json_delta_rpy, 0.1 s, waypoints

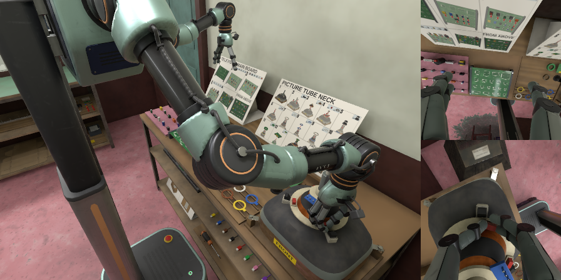R 379 -542 193, -9 1 -100, -91 41 9, 8, tips 0 -15 145, 12 6 146, -12 15 146. L 657 237 395, 0 0 -100, 0 -100 0, 126, tips 0 75 145, 12 -74 147, -12 -74 147. Base. Camera -94 -716 760, 46 69 -56, 81 -58 -4

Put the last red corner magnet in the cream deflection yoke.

{"right": {"position": {"x": -0.3, "y": -0.2, "z": 0.0}, "grip": 0.13, "thumb": {"thumb_x": 0.0, "thumb_y": -5.2, "thumb_z": 0.2}, "index": {"index_x": 0.0, "index_y": 5.2, "index_z": -0.1}, "middle": {"middle_x": 0.0, "middle_y": 4.5, "middle_z": 0.3}}, "left": {"position": {"x": 0.0, "y": 0.6, "z": 0.1}, "rotation": {"roll": -0.1, "pitch": -0.1, "yaw": 0.0}}, "base": {"forward": 0.5, "left": -0.9, "turn_left": 0.0}}
